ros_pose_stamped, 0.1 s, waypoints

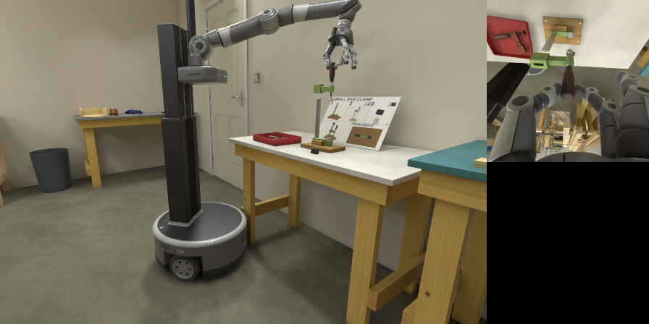R 754 -53 1179, -22 -23 -95, 73 -68 -1, 19, tips 0 -22 175, 30 95 176, 0 20 178, -30 94 177. Base. Camera 646 -1454 1043, -23 94 -25, 97 23 -1
pose: {position: {x: 0.7541, y: -0.0534, z: 1.1794}, orientation: {x: 0.905, y: 0.394, z: -0.150, w: 0.061}}
gripper: {position: 0.0185}
thumb: {thumb_x: 0.0000, thumb_y: -0.0216, thumb_z: 0.1752}
index: {index_x: 0.0303, index_y: 0.0954, index_z: 0.1758}
middle: {middle_x: 0.0000, middle_y: 0.0203, middle_z: 0.1776}
ring: {ring_x: -0.0303, ring_y: 0.0945, ring_z: 0.1766}
base: {forward: 0.0000, left: 0.0000, turn_left: 0.000}

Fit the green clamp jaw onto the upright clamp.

pose: {position: {x: 0.7599, y: -0.0520, z: 1.1674}, orientation: {x: 0.903, y: 0.394, z: -0.160, w: 0.060}}
gripper: {position: 0.0044}
thumb: {thumb_x: 0.0000, thumb_y: 0.0036, thumb_z: 0.1632}
index: {index_x: 0.0303, index_y: 0.0959, index_z: 0.1756}
middle: {middle_x: 0.0000, middle_y: -0.0212, middle_z: 0.1547}
ring: {ring_x: -0.0303, ring_y: 0.0941, ring_z: 0.1768}
